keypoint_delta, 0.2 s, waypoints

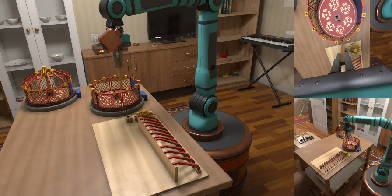R -135 245 921, 0 100 -1, 94 0 35, 11. Base. Camera 489, -2 40 91, 100 6 0

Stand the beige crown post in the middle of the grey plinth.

R472503573510501507488501500 B500500500
